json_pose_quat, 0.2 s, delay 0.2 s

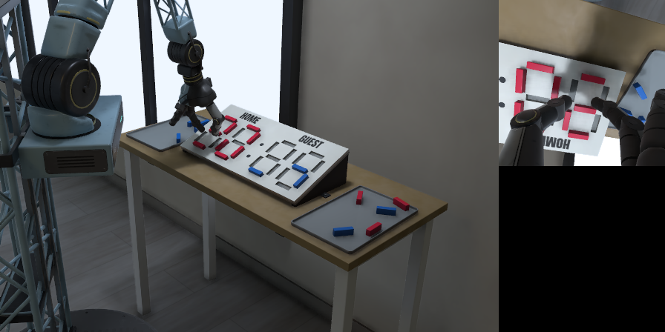R 420 408 99, 22 18 -96, -72 69 -3, 34, tips 0 -30 176, 30 124 158, 0 27 178, -30 124 158. Base. Camera 331 -1405 822, 11 90 -43, 99 -12 1
{"arm": {"position": [0.420, 0.408, 0.099], "rotation": [0.139, -0.388, 0.910, 0.041], "gripper": 0.034, "thumb": [0.000, -0.030, 0.176], "index": [0.030, 0.124, 0.158], "middle": [0.000, 0.027, 0.178], "ring": [-0.030, 0.124, 0.158]}, "base": [0.000, 0.000, 0.000]}

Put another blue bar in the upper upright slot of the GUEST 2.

{"arm": {"position": [0.384, 0.456, 0.101], "rotation": [0.083, -0.512, 0.855, 0.015], "gripper": 0.033, "index": [0.030, 0.125, 0.157], "middle": [0.000, 0.026, 0.178], "ring": [-0.030, 0.125, 0.157]}}
